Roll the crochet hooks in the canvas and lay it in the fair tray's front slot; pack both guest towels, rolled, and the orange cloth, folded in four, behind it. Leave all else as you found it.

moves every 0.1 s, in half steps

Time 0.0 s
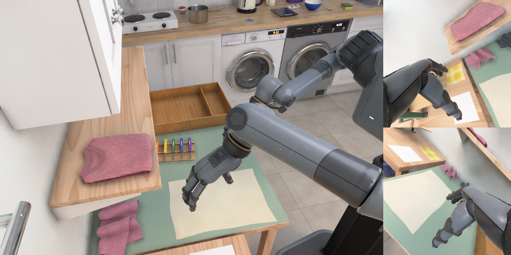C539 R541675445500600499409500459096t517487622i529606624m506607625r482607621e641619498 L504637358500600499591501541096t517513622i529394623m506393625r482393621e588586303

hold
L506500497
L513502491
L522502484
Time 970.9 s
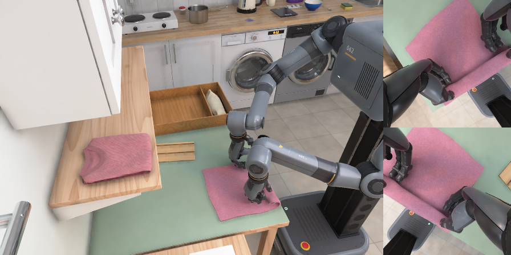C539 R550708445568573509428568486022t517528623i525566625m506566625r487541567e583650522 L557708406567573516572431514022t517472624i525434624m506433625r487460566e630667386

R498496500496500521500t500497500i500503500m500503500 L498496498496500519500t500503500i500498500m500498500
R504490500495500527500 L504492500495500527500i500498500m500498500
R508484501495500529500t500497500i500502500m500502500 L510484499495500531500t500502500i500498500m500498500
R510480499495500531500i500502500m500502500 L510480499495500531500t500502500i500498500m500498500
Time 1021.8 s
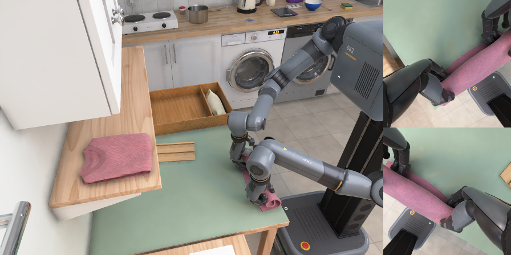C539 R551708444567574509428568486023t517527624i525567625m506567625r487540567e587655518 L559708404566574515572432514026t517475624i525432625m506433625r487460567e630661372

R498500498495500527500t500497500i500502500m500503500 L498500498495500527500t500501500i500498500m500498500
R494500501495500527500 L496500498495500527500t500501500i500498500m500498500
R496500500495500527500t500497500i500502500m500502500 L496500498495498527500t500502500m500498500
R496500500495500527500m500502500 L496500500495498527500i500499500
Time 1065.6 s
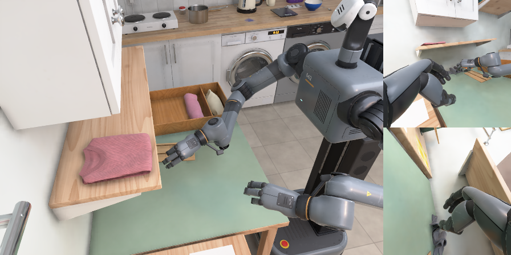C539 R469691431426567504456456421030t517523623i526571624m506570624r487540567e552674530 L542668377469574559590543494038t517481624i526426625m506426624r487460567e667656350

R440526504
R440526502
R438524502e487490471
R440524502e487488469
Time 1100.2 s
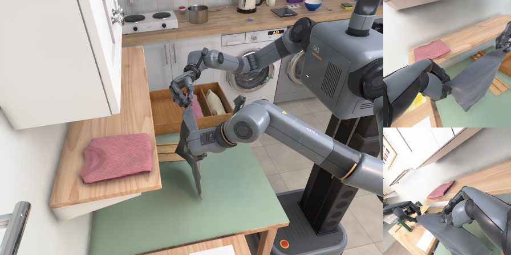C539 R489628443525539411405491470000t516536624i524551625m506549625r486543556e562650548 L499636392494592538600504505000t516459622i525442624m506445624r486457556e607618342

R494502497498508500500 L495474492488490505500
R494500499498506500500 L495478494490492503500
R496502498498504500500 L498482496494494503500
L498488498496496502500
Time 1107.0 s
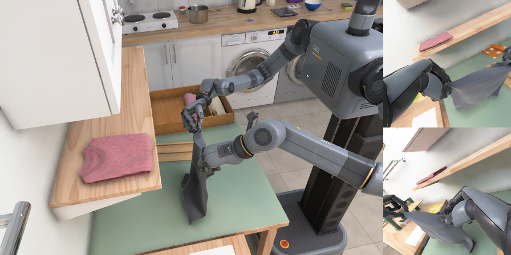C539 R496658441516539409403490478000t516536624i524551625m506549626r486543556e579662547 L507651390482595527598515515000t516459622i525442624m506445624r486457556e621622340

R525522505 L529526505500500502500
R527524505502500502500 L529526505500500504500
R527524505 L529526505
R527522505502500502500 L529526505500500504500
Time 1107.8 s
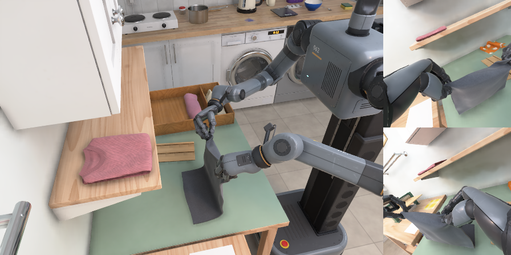C539 R508668443515542410403489478000t516536624i524551625m506549626r486543556e591665550 L519663393477594526597519515000t516459622i525442624m506445624r486457556e635625340

R529526505502500502500 L531530505498500504500e535512506
R529524505502500502500 L531528507498500504500
R529524505502500502500 L533528507500500504500
R529526505 L533530507500500504500
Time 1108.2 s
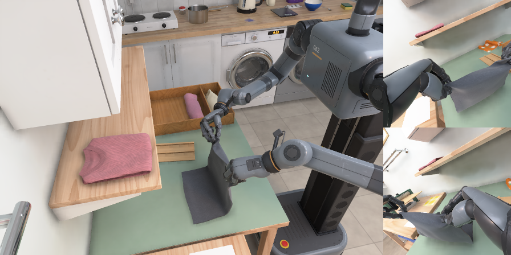C539 R514674444514543411403488478000t516536624i524551625m506549626r486543556e598666552 L526669394474593526596523515000t516459622i525442624m506445624r486457556e643628342

R529526505502500502500 L531530505
R527524505 L531530505498500502500
R527524505502500502500 L531530507498500504500
R529526507504500502500 L531528507500500504500
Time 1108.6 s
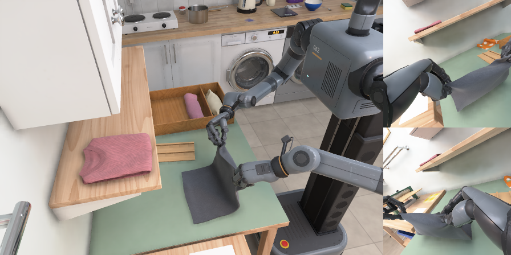C539 R520679445514545412403487478000t516536624i524551625m506549626r486543556e604667553 L533676395472593525596525515000t516459622i525442624m506445624r486457556e651632346

R529524505 L531528505500500504500
R527524505502500502500 L531528505500500504500
R527524505502500502500 L531528505498500504500
R527524505502500502500 L529528507498500504500
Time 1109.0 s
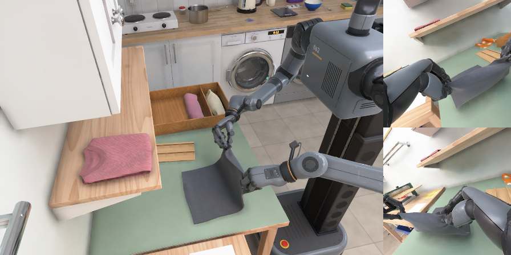C539 R526685446513547413403486478000t516536624i524551625m506549626r486543556e610666554 L540682396469592525595528515000t516459622i525442624m506445624r486457556e660636351

R527524505502500502500 L529530507
R527526505504500502500 L531530505500500504500
R527526505 L531528505
R524524503502500502500 L531528505498500504500
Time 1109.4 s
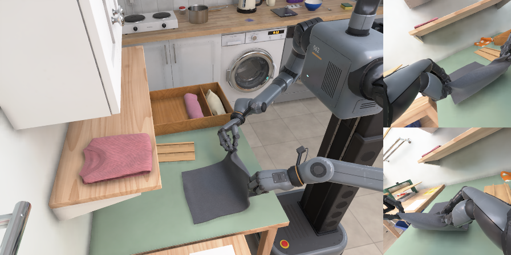C539 R532690448512549414404485478000t516536624i524551625m506549626r486543556e616666555 L546688398466591525594531514000t516459622i525442624m506445624r486457556e669639358

R524524503504500502500 L529528505498500504500
R525524505 L529528505500500504500
R525522505502502502500 L527524505500500504500
R525520505504502502500 L527524505498500504500
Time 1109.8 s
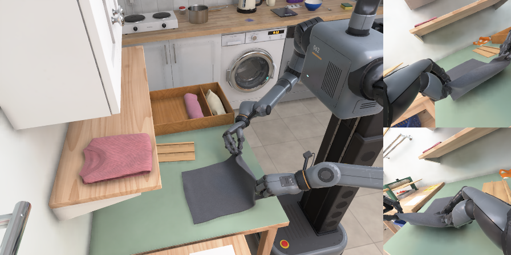C539 R537696449511551415404485478000t516536624i524551625m506549626r486543556e621665555 L553694399463590524593534514000t516459622i525442624m506445624r486457556e677642366

R523518504 L527522505498500504500
R523518504502500502500 L525520505500500504500
R523518504502500502500 L524520503500500504500
R521516504502500502500 L524518503498500504500
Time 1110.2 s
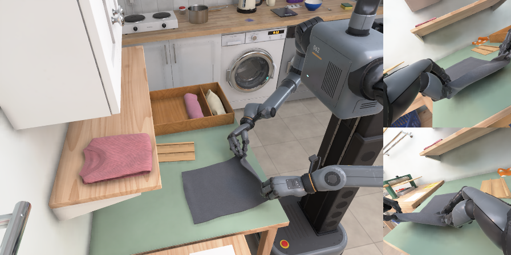C539 R542700449510553416404484478000t516536624i524551625m506549626r486543556e626664555 L558699400460589524592537514000t516459622i525442624m506445624r486457556e684643375

R521514504502500502500 L523518504498500504500
R519512504 L521516504500500504500
R514510503502500500500 L519512504500500504500
R512510503 L514510503498500504500
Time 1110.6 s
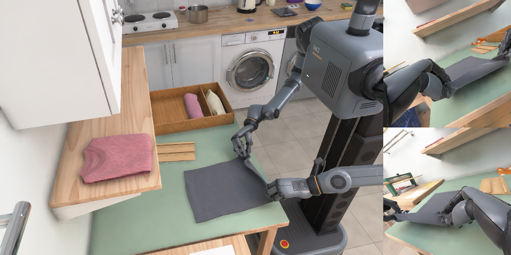C539 R546703450510554417404483478000t516536624i524551625m506549626r486543556e629664555 L563702401457587523590540514000t516459622i525442624m506445624r486457556e689644384

R510508503502500502500 L510508501
R506504501 L508506501500500502500
R504502500 L506504501
hold
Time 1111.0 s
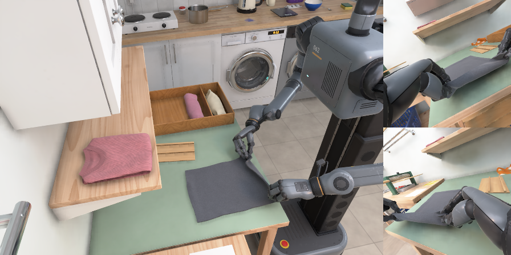C539 R548704450509555417404483478000t516536624i524551625m506549626r486543556e631663555 L564704401456587523590542514000t516459622i525442624m506445624r486457556e691644388

hold
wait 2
R502500500
Rt503521492i499490496m500491494r500500501 Lt502489496i499507497m500506497
R502500502t502513496i500496498m500498497r500499504 L502500500t502492497i499506498m500505498
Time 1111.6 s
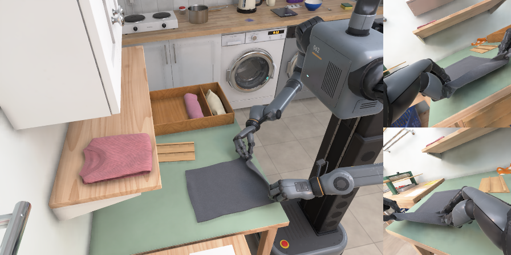C539 R548704450509555417404483478000t516536624i524551625m506549626r486543557e631663555 L564704401456587523590542514000t516459622i525441624m506445624r486457556e691644388

R502500502t501504498i500503499m500504498r500498508 L504500500t502493497m500504498r500500501
R504500502t501498499i501508499m500509499r500500507 Lt501498499i500503499m500501499r500501505
R504498502t501499500i500504499m500506500r500499505 L504498500t501506501i500498500m500496500r500502508
R504500502t500494500i501508499m500510500r500499503 L504498500t500508502i500497501m500494501r500500507
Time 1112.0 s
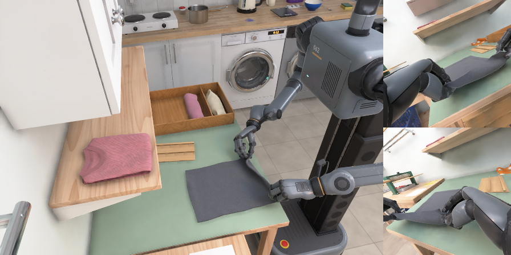C539 R549704451509555417404483478004t517536623i524557624m506557624r487541565e631663555 L565704401456587523590542514002t517461622i525441624m506443624r487459561e691644389

R502500504i500505500m500506500 L504500500t500511502i501494501m500492501r500501505
R502500504t500494500i501506501m500505500 L504500500t500507501r500501503
R502498504t500496500m500503500 L504498500t500504500i500496500m500496500r500501502
R502498504t500495500i500504500m500504500 L502496498t500503500i500497500m500497500
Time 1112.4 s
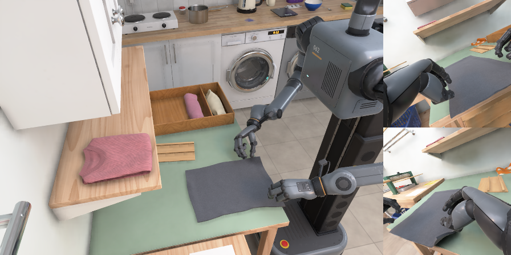C539 R549704452509555417404483478017t517530624i525564625m506564624r487540566e632662556 L566704401456587523590542514019t517471624i525435625m506435625r487460566e692643389

R501496508502502502500t500495500i500504500m500504500 L504494496498498498500t500503500i500497500m500497500
R500490516506502501500t500495500i500504500m500504500 L503488492t500504500i500497500m500497500
R499484524508502501500t500496500i500504500m500504500 L505482489498498496500i500497500m500497500
R497480532508500501500t500496500i500504500m500504500 L505476487t500504500i500496500m500496500
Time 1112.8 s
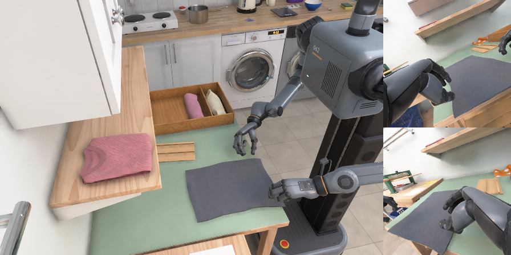C539 R549702455507558419404483479027t517525623i525569625m506569624r487540566e635661557 L567701399457588521590541514027t517475624i525432625m506432625r487460566e693641387

R497478532506500501500t500496500i500504500m500504500 L503472488500500496500
R495476529506502501500t500496500i500504500m500504500 L503472490497500494500t500505500i500496500m500496500
R496476517510502503500t500496500i500503500m500503500 L499476492497498494500t500503500e494476460
R494478505516502502500i500502500 L493480495497498492500t500503500i500497500m500497500e487482457
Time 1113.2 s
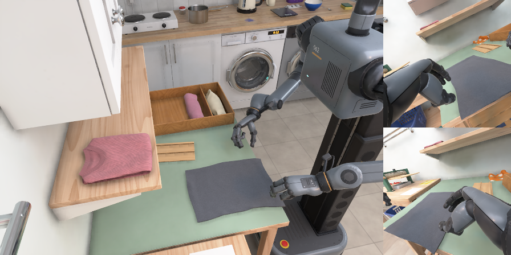C539 R548697461506563423404483478037t517520623i526573625m506574624r487540566e637658559 L568695397460590520592537514035t517479624i526427625m506427625r487460566e693635380

R487478493520504500500 L484480498495498490500e475492450
R478478486522506500500 L470482499495496488500e458500440
R478482486518504500500 L470486499495496490500e459504450
R487492491510502501500 Le477502476
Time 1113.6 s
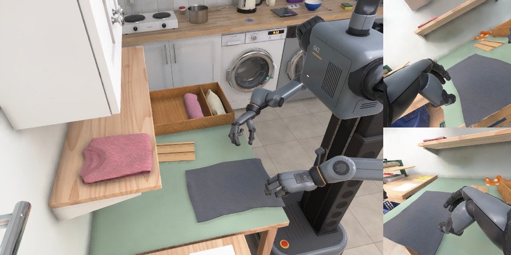C539 R545693459503574433403486479039t517519623i526574625m506574624r487540566e639663550 L563692396467593516594531515038t517481624i526426625m506425625r487460566e685634368

L496498502
hold
R502498502
R500500500
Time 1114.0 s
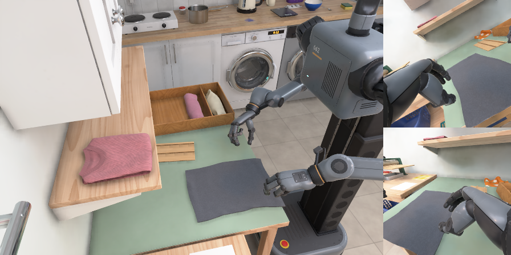C539 R544692459503575434403485479039t517519623i526574625m506574624r487540566e639663549 L562691397467593515594531515039t516481624i526426625m506425625r487460566e684635367

hold
R500502498 L498502498
hold
hold
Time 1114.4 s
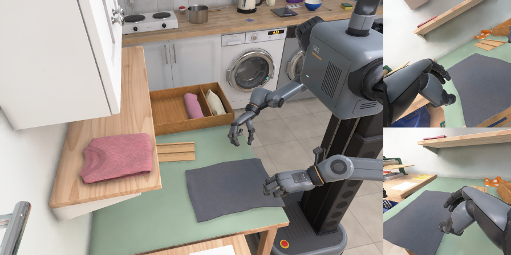C539 R544693459503575434403486479039t517519623i526574625m506574624r487540566e639664549 L562692396467593515594531515039t516481624i526426625m506425625r487460566e684635367

hold
R479490488510502501500 L474492499497498494500
R459482476520504500500 L448486499495496490500
R447480469524504500500 L433486497495496488500
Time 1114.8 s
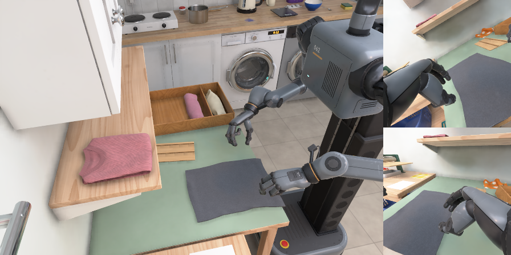C539 R540691457502580440403487480039t517519623i526574625m506574624r487540566e634667544 L557690396470594513595528516039t516481624i526426625m506425625r487460566e677637362

R445482470526504499500 L429488497495496488500
R449484471526506501500 L432488499495498488500
R451486471524506501500e423520454 L434488501495498488500e404518466
R453490473522504502500e413512473 L439494498495496488500
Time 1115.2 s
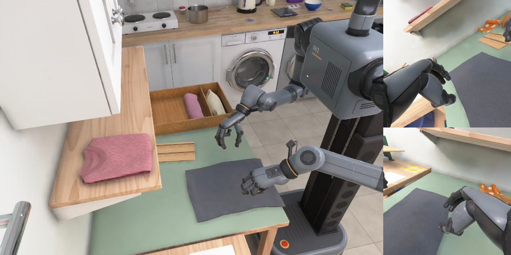C539 R529688451500590456402490481039t517519623i526574625m506574624r487540566e618674532 L542688396478597509596520518039t516481624i526426625m506425625r487460566e656642353

R453496473520502500500e410504483 L441498496497498490500
R453502475518502500500e420500482 L445504498499500490500
R455506475516500500500e424496484 L447508497499500492500
R457512474514500501500e424490488 L447512497497500494500
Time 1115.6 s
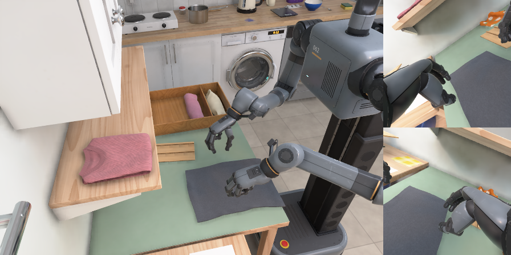C539 R518689445499595470402493481039t517519623i526574625m506574624r487540566e600674529 L530689395486599507597513518039t516481624i526426625m506425625r487460566e640646351

R455514475514500499500e432488481 L447514497497500492500
R453520475516500498500e443488470 L445518498499500492500
R453524473516500500500e439484474 L445524498499500492500
R453526473514502501500e432478481 L447528497499500492500
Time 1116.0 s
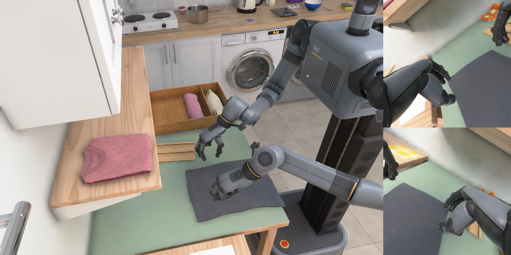C539 R508693440500598481402496481039t517519623i526574625m506574624r487540566e585671523 L518693394492600505598507518039t516481624i526426625m506425625r487460566e627649353

R453528475514502501500e439476476 L449530495497498494500
R457530476514500499500e445476476 L453530497497498494500
R463528478512500499500e448474481 L458528498499500494500
R470524481508500501500e460478482 L466524498500500496500
